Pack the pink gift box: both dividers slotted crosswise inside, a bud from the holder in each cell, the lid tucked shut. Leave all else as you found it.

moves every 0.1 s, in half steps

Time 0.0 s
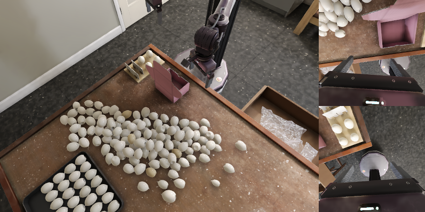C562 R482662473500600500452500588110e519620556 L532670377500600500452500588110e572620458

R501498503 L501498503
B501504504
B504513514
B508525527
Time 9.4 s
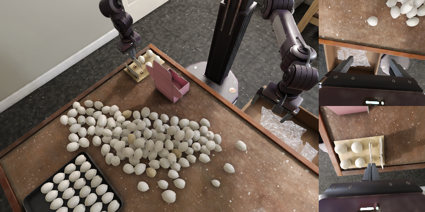C562 R453684424500600500425500434001e464588493 L592670332500600500427500568110e606620422

R501452492500558500500
R503480488500580500500
R503494488500590500500
R503498488500594500500
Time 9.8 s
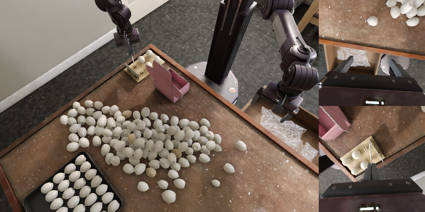C562 R453674421500600500401500485001e465589492 L592670332500600500427500568110e606620422

R503498488500596500500
R505498489500592500500
R502498490500586500500
R502496490500572500500
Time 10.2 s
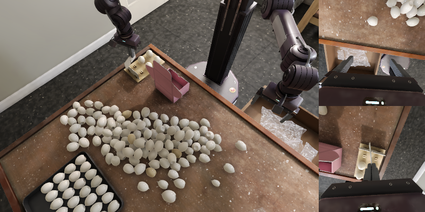C562 R453674418500600500415500553001e468592489 L592670332500600500427500568110e606620422

R503498493500552500500
R503498497498532499500
R502498501498514499500
hold
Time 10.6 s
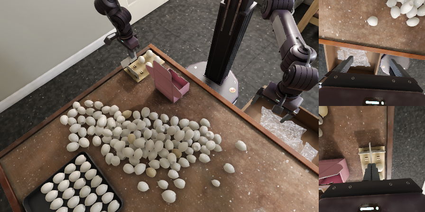C562 R453674417500600500433500574001e470593489 L592670332500600500427500568110e606620422

hold
hold
hold
R499524502
R498546504
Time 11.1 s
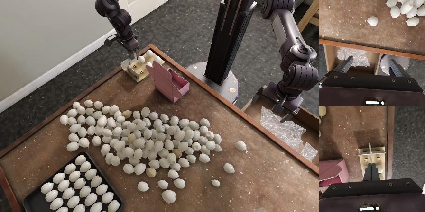C562 R453676417500600500433500574001e470594488 L592670332500600500427500568110e606620422

R500546504
R500534500
R502526501
R501526503
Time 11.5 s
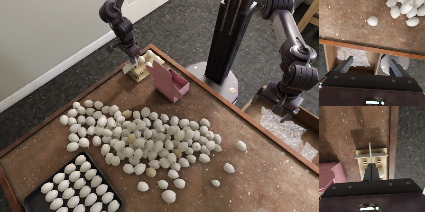C562 R453686417500600500433501574001e472595487 L592670332500600500427500568110e606620422

R501532503
R501536503
R501538503
R501536503
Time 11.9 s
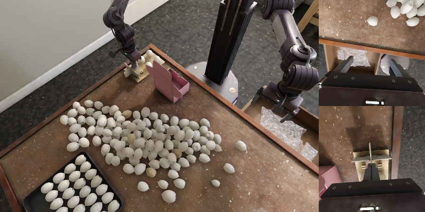C562 R453694417501600500433501574001e474597485 L592670332500600500427500568110e606620422

R502520501
R501504503
hold
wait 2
R501500503500500500521
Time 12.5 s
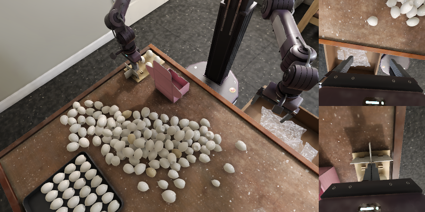C562 R453696417500600500432501574001e475597484 L592670332500600500427500568110e606620422

hold
hold
hold
hold
hold
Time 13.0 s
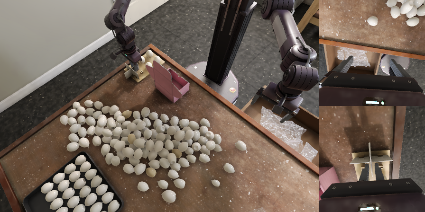C562 R453696417500600500432500574016e475597484 L592670332500600500427500568110e606620422

hold
hold
R502480501e492490499
R502452501500496500500
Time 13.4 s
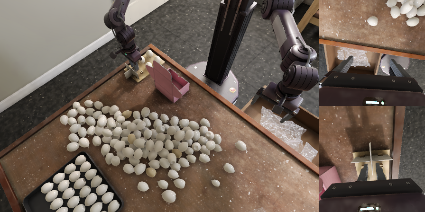C562 R453695417500600500432500574022e474597484 L592670332500600500427500568110e606620422

R497450503500478500500
R492474503500448500500
R488492501500422500500
R487496501500408500500
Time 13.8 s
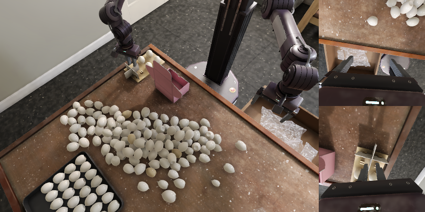C562 R451688417500600500407500536022e470593485 L592670332500600500427500568110e606620422

R486498502500404500500
R484498502500402500500
R485498504500406500500
R488498503499412502500
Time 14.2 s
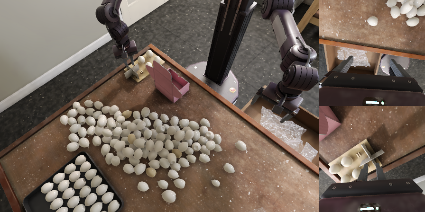C562 R447688417501600500407501465022e467588482 L592670332500600500427500568110e606620422

R488498503499424502500
R492498503500442500500
R497498501500466500500
R500498500500486500500
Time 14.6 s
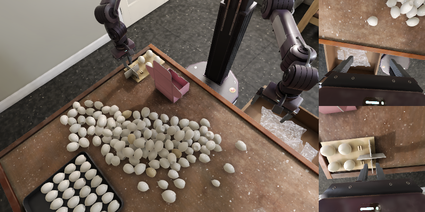C562 R445688417500600500426500433022e466586481 L592670332500600500427500568110e606620422

hold
hold
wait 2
R502514505
R502528505
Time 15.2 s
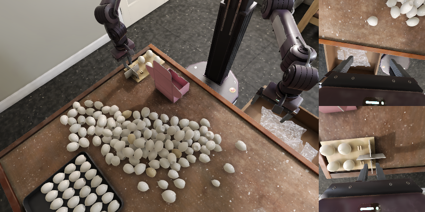C562 R445689417500600500426500432022e467586480 L592670332500600500427500568110e606620422

R503530503
R502526501
R501516503
hold
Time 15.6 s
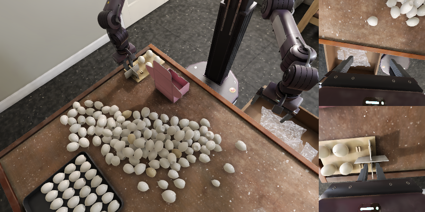C562 R445695417500600500426500432022e469588477 L592670332500600500427500568110e606620422

hold
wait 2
R501498503500500500478
hold
hold
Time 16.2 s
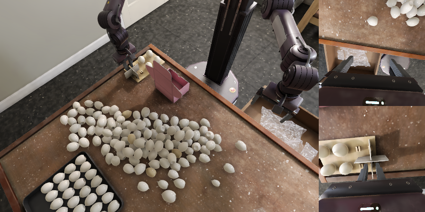C562 R445695417500600500426500432022e469588477 L592670332500600500427500568110e606620422

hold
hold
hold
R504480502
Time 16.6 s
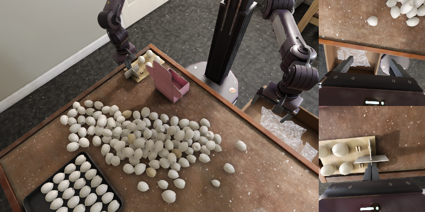C562 R445695417500600500426500432001e469588477 L592670332500600500427500568110e606620422

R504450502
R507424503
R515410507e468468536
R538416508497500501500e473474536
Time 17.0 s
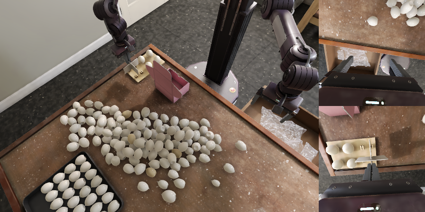C562 R447680417500600500426500433002e463583485 L592670332500600500427500568110e606620422

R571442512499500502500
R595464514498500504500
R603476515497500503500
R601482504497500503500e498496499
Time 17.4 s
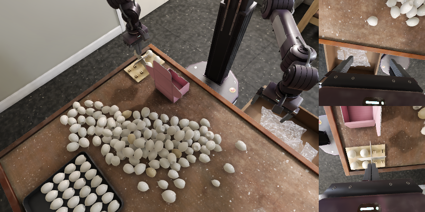C562 R465671420497600498426496433001e461583493 L592670332500600500427500568110e606620422

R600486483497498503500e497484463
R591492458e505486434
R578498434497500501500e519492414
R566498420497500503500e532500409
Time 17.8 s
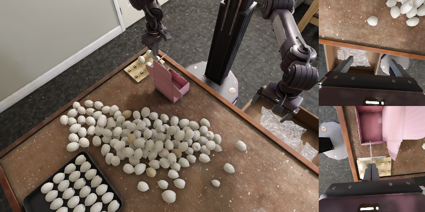C562 R485669412495600495427493432001e463580481 L592670332500600500427500568110e606620422

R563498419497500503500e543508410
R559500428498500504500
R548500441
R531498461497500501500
